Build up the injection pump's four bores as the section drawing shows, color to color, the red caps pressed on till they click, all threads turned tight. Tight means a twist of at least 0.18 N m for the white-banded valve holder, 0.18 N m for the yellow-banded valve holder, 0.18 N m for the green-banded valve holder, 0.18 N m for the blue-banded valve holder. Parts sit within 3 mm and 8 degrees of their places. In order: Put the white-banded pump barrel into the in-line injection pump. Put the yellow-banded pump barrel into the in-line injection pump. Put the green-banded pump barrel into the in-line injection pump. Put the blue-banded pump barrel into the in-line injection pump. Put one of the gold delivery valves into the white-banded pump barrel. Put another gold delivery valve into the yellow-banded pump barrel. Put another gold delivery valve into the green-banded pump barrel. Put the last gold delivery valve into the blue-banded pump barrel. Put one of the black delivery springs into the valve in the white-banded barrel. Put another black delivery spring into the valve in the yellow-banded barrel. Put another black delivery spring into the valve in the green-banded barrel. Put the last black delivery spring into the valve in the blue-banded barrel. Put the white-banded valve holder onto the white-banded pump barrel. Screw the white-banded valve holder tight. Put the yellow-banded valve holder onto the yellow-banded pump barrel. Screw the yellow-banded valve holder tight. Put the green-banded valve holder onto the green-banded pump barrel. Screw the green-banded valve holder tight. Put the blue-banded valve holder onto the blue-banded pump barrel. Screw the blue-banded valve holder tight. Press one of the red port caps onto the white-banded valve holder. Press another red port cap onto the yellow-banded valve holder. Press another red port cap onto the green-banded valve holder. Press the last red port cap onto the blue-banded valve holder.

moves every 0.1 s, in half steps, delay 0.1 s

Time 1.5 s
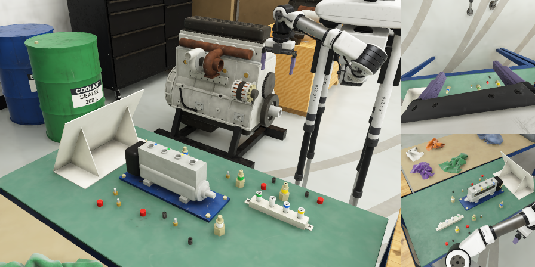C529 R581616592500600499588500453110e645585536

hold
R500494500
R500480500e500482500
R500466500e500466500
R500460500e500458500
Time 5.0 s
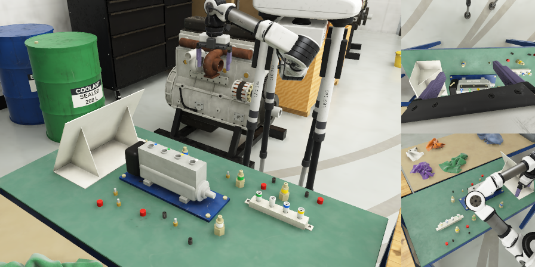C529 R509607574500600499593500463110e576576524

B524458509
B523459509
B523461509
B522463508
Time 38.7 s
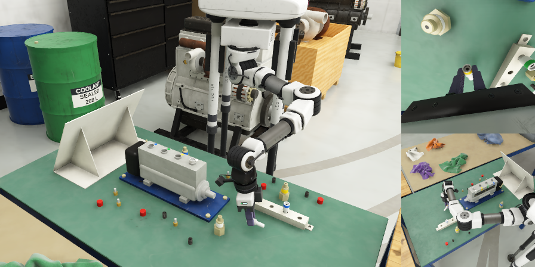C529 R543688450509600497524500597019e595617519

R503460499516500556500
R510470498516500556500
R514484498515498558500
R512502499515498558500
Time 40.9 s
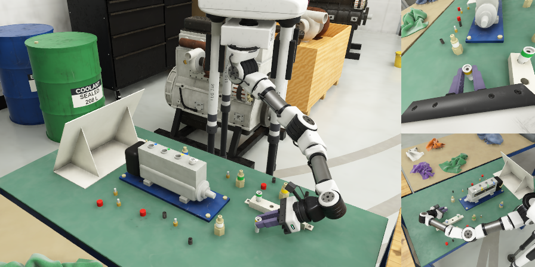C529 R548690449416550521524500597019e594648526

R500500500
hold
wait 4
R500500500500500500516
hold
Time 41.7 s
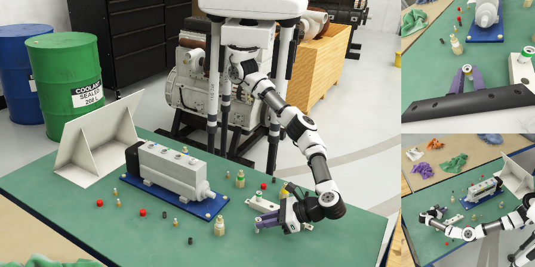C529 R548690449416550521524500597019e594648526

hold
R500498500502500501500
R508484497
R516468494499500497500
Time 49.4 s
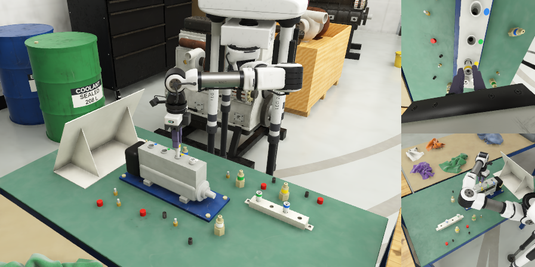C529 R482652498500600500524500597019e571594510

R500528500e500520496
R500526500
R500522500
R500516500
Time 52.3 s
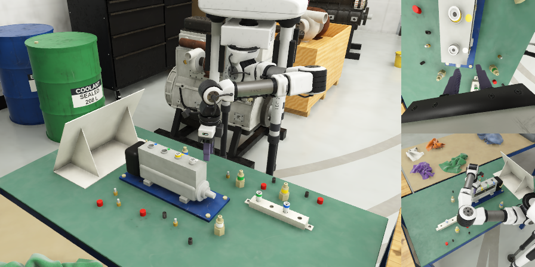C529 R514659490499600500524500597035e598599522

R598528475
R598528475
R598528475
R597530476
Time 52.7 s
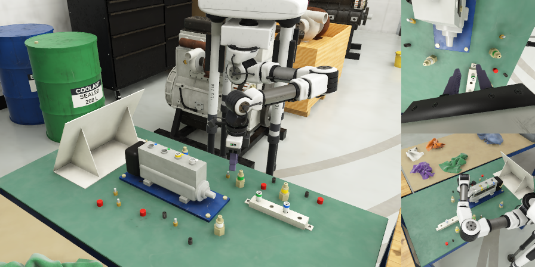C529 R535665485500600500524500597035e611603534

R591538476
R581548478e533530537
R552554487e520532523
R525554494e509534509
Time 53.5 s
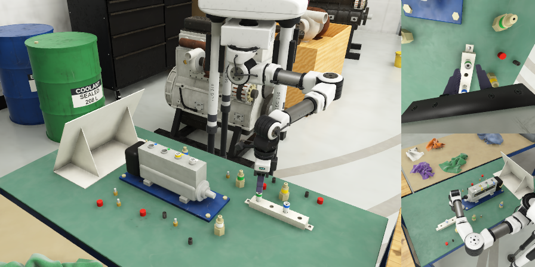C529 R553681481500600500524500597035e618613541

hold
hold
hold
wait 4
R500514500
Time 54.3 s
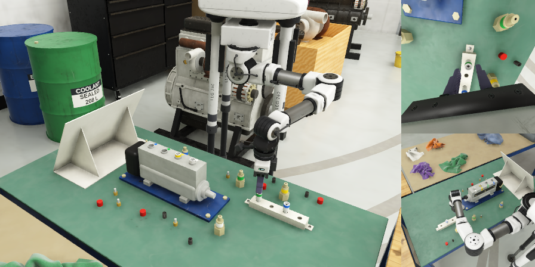C529 R553682481500600500524500597035e618613541

R500526500
R500528500
R502522501
R500514500
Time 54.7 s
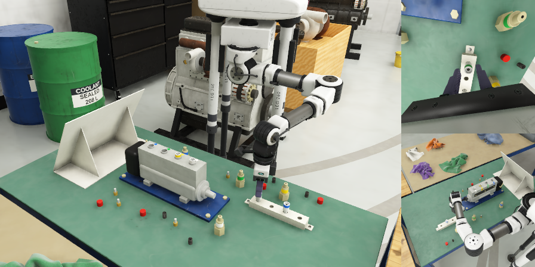C529 R553687481500600500524500597035e618616541

R500506500
hold
R500500500500500500465
R500500500
hold
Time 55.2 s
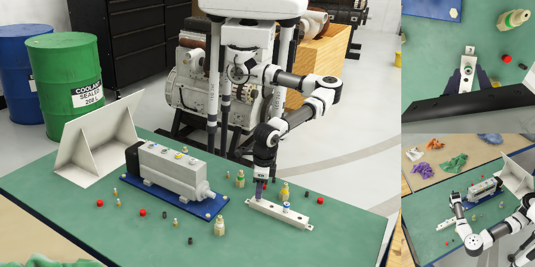C529 R553688481500600500524500597035e618616541

hold
hold
hold
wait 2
R500482500
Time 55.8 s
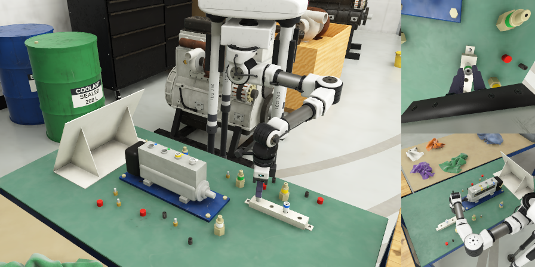C529 R553688481500600500524500597019e618616541

R500460500
R500430500
R497408501
R488398503
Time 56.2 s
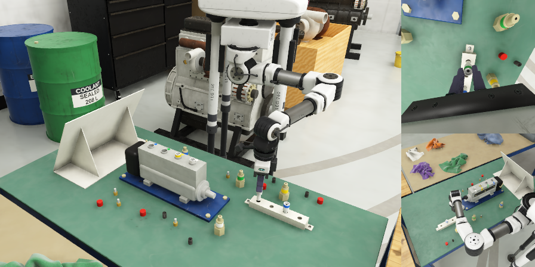C529 R553677481500600500524500597019e618608542

R473402510
R450416517
R428432522
R413450526
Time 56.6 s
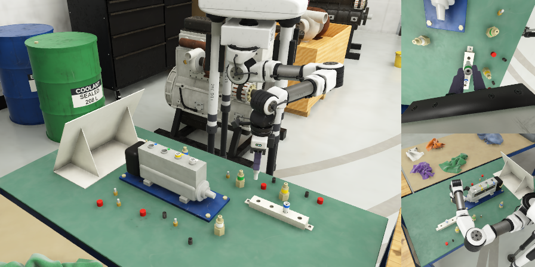C529 R545657484500600500524500597019e614598538

R407466530
R403476533
R401478534
R401480534
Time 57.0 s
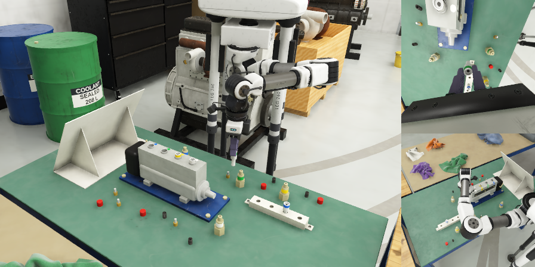C529 R524650490500600500524500597019e603593528

R401480534
R402480532
R402480532
R401478534
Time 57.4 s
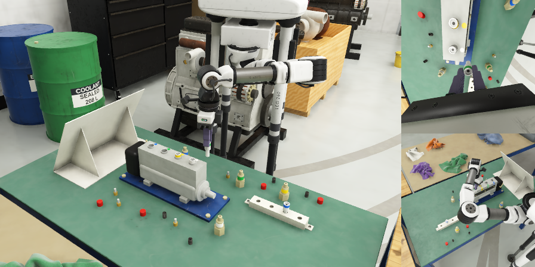C529 R502646497500600500524500597019e587588518

R401478534
R402480532
R407484530
R422496526
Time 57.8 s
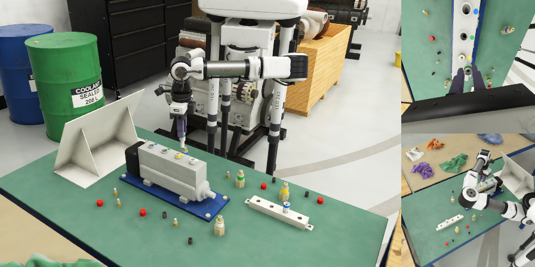C529 R481641504500600500524500597019e567584512

R443508518
R472518509
R489522504
R499516502
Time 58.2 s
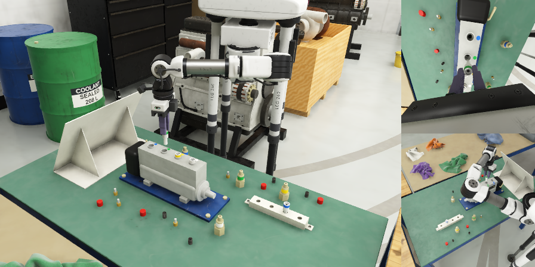C529 R471643507500600500524500597019e560585510

hold
R501502498
hold
R500500500
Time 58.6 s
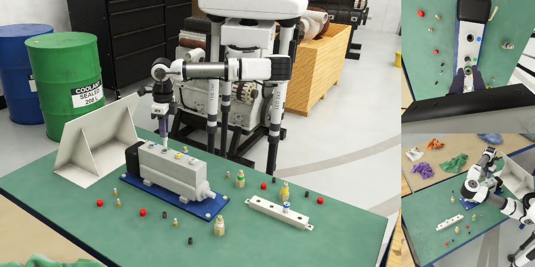C529 R471645507500600500524500597019e560586509

hold
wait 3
R495506502
R492514503
R495524502
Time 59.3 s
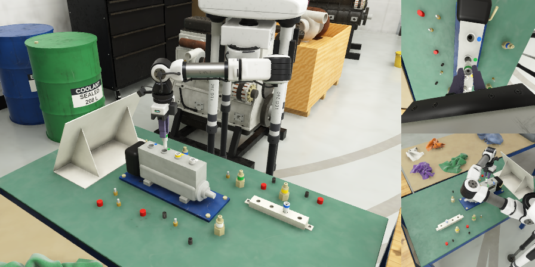C529 R470646507500600500524500597019e559586509

R498532499
R500534500
R500530500
R500528500
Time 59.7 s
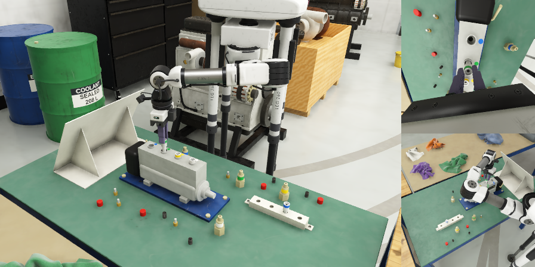C529 R469653507500600500524500597019e559590508

R500524500
R500520500
R500518500
R500516500
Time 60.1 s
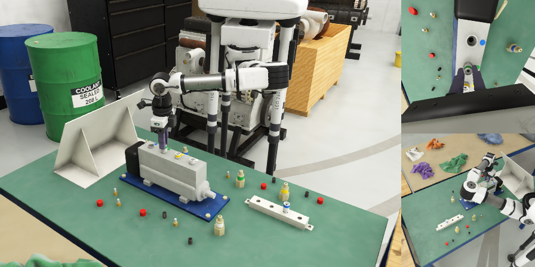C529 R469658507500600500524500597019e559592507

R499510502
R501506503
R502504501
R500502500501500498500
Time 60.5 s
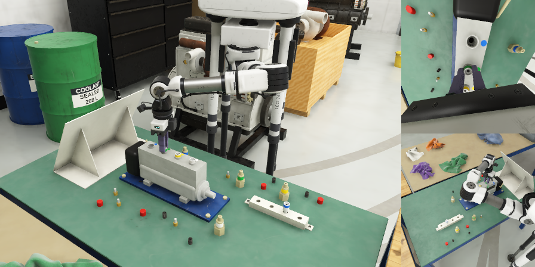C529 R469660507500600500524500597019e559592507

hold
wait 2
R500502500500500500516
hold
hold
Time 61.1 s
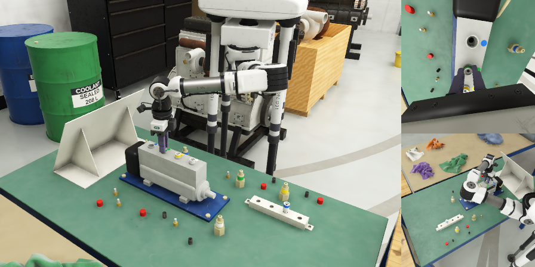C529 R469660507500600500524500597019e558592507

hold
hold
hold
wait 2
R500480500
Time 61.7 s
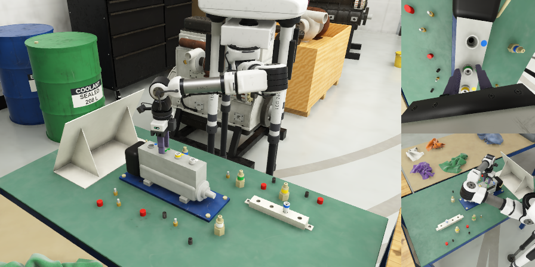C529 R469660507500600500524500597035e558593507

R505462498
R529454489
R555458477e555490514
R579480468
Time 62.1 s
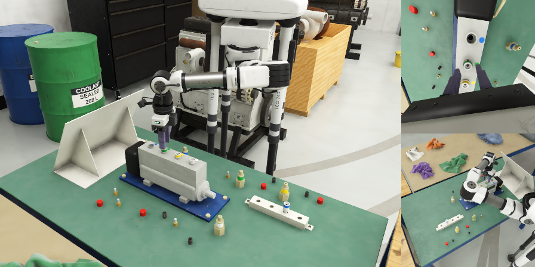C529 R474653505501600500524500597035e565589509

R594504464
R600514460
R600516460
R600516460500500500500
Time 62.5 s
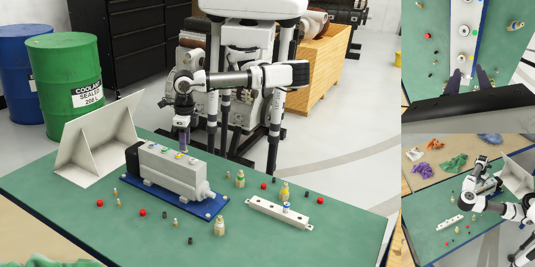C529 R494653498500600500524500597035e584592516

R600514460
R599514457
R599516457
R600516460
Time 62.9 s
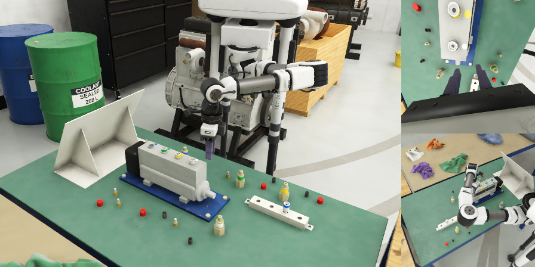C529 R516656489500600500524500597035e600595525

R600514460
R600514460
R600514460
R600516460
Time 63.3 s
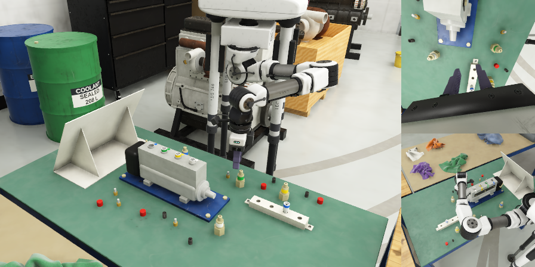C529 R538659481500600500524500597035e611598535

R598516459
R598516459
R597520461
R588538466
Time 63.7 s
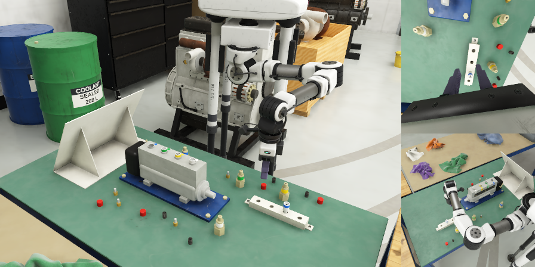C529 R560663472500600500524500597035e617602542

R575556471
R549566481
R522564490
R506548496
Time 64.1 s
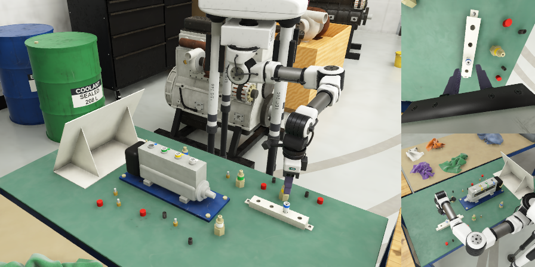C529 R573675467500600500524500597035e619609543

R500530500
R500516500
R500508500
hold
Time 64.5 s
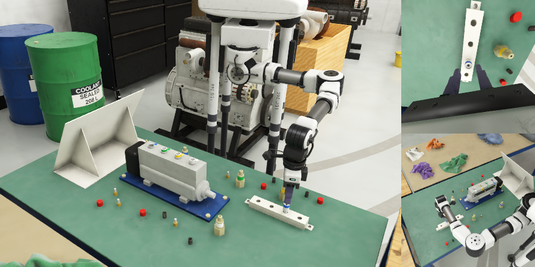C529 R574681467500600500524500597035e619611543

hold
hold
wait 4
R499514502
R499528502
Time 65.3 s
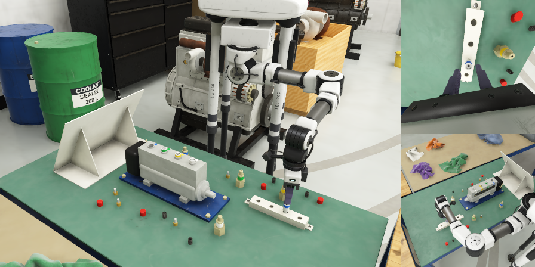C529 R574682467500600500524500597035e619611543

R499530502
R500522500
R500514500
R500508500
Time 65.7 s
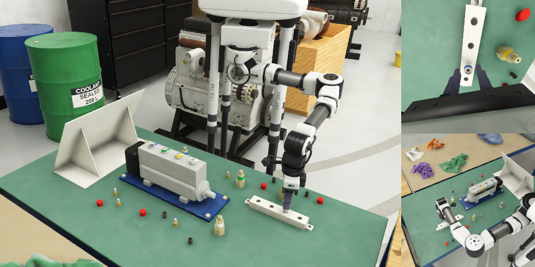C529 R574687467500600500524500597035e619614543

hold
hold
R500500500500500500465
hold
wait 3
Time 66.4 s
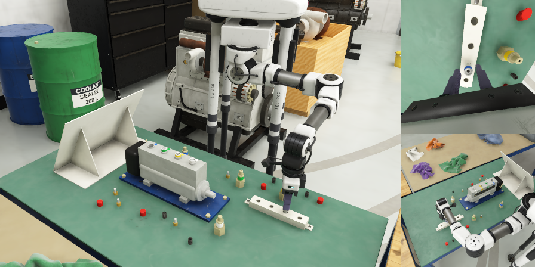C529 R574688467500600500524500597027e619614543

hold
hold
hold
R500480500
R500458500
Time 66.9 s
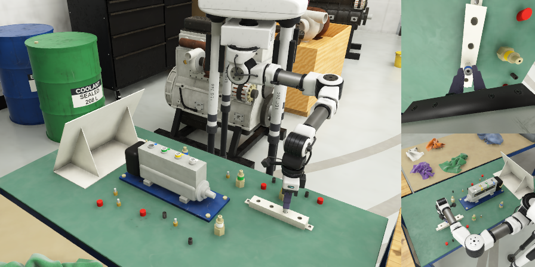C529 R574687467500600500524500597019e619613543

R500428500
R497406501e500460504
R484396506
R467402514
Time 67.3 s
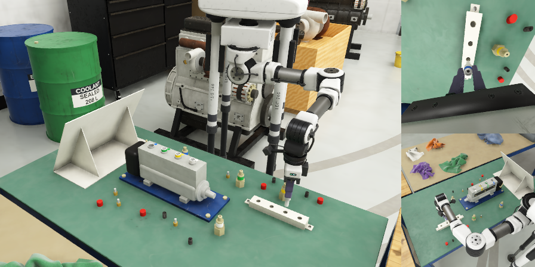C529 R573671467500600500524500597019e619605544

R445418523
R426436532
R413458537
R405476540
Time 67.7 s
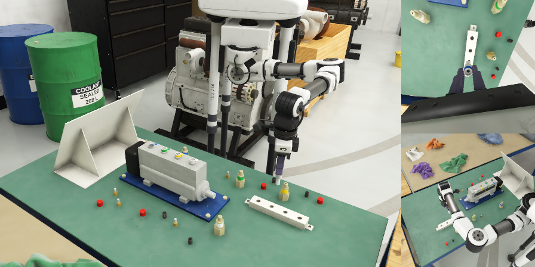C529 R560654473501600500524500597019e616596541

R401484543
R401484543
R401484543
R403484543
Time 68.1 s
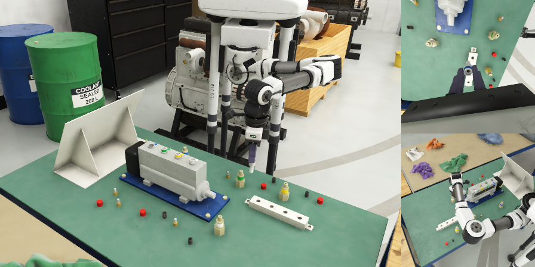C529 R538651482501600500524500597019e608592534

R403486543
R401486543
R401486543
R401486543
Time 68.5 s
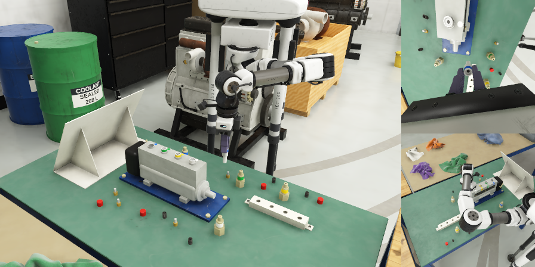C529 R517648491501600500524500597019e597588525

R401484543
R401484543
R403486543
R403486543e418504462
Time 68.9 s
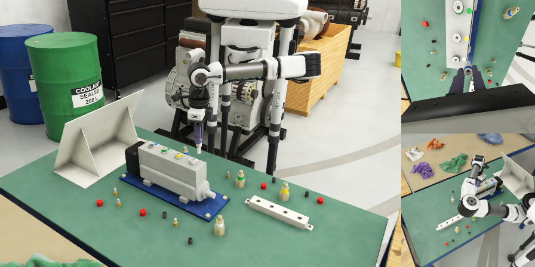C529 R495644500501600500524500597019e580584517

R401486543e413520460
R401486543e407510468
R403486543
R406488541
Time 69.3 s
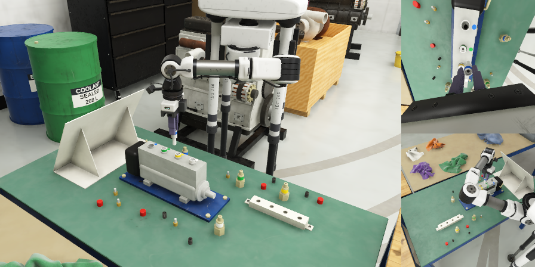C529 R473641509501600500524500597019e560585510

R422498535
R442512526
R469520514
R489522504
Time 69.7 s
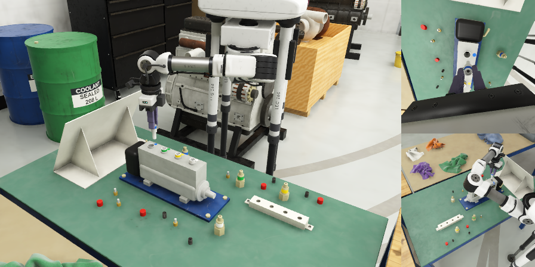C529 R458642515500600500524500597019e546585508

R500516500
R500508500
hold
hold
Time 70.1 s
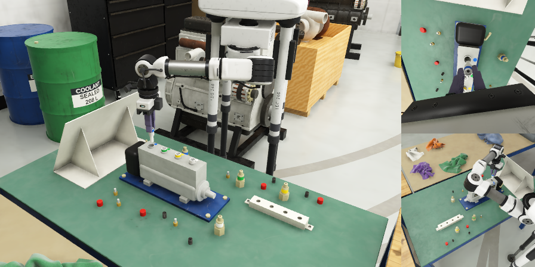C529 R457645516500600500524500597019e546586508

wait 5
R498504499
R494512499
R496524500
R497534501
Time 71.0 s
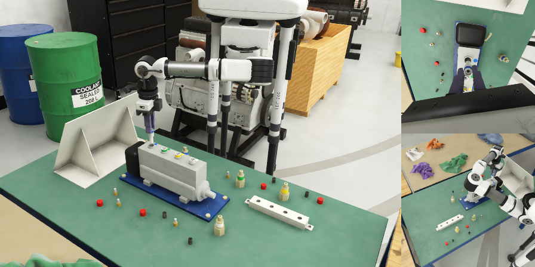C529 R457647515500600500524500597019e546588507

R500534500
R500530500
R500528500
R499526502
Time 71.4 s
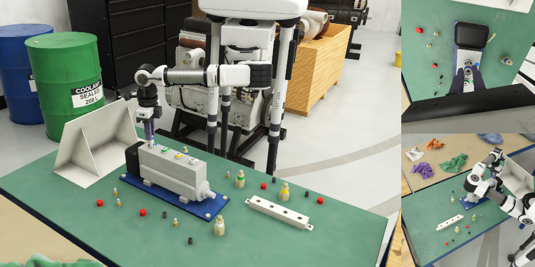C529 R456654515500600500524500597019e545591507

R499522502
R500518500
R500514500
R500510500
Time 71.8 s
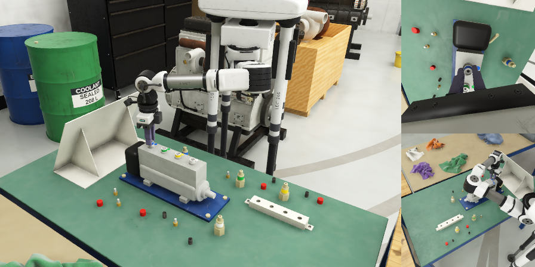C529 R456659515500600500524500597019e545593506

R500506500
R500504500
hold
hold
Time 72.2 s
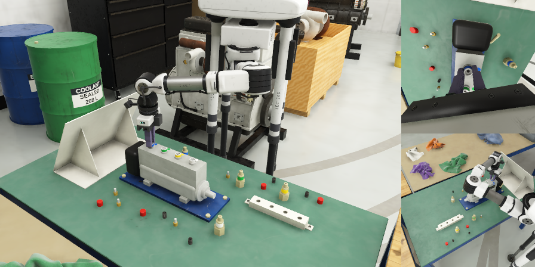C529 R456660515500600500524500597019e545593506

R500502500500500500516
hold
hold
hold
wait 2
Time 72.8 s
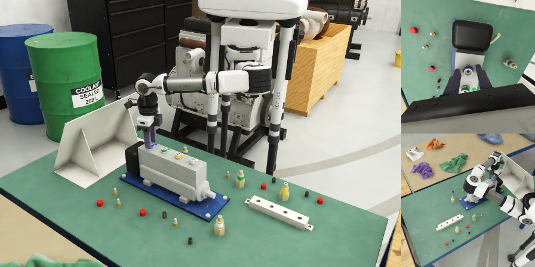C529 R456660515500600500524500597035e545593506

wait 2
R500480500
R506462501500500500490
R531460503
R559470505
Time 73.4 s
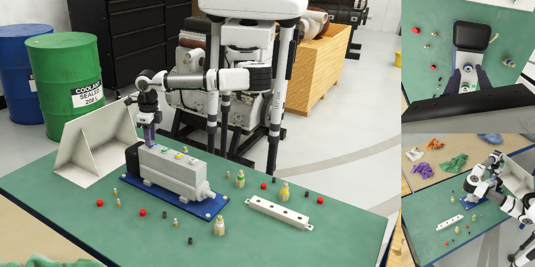C529 R458655516500600500524500597035e548590507

R583494505502500501510
R598520508
R602532507
R602534507
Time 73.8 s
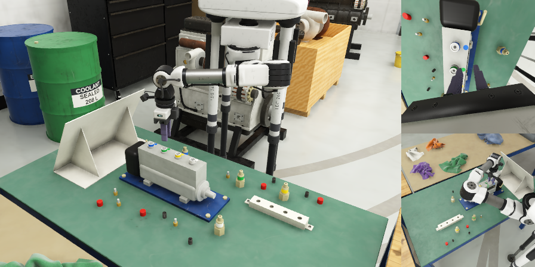C529 R476656517499600500524500597025e568591510

R602532507501500498497
R604532508
R604534508500500500500
R602534507
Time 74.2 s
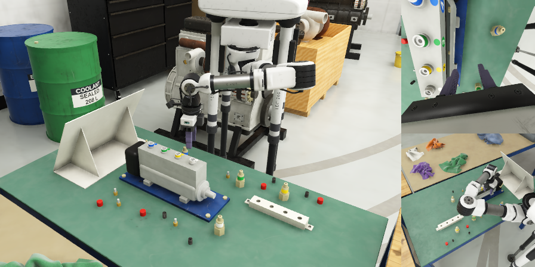C529 R499663519500600500524500597045e591594519

R602534507
R600538508
R589554508
R573568505
